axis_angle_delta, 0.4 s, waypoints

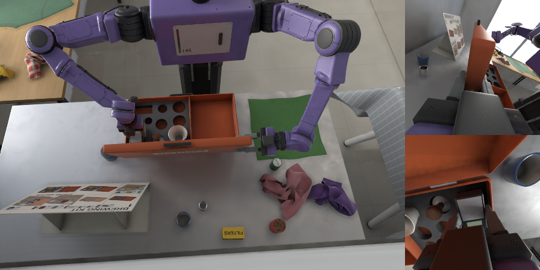R 333 -299 70, 0 -1 -100, -2 -100 1, 56. L 470 102 214, -7 -98 -18, -97 2 24, 34. Base. Camera 817 -49 1111, -40 2 -92, 8 100 -1

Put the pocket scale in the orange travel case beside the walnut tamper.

right position: -0.1 0.1 -0.8; gripper: 5.0
left position: 0.0 0.0 0.0; gripper: 3.3
base: 0.0 0.0 0.0
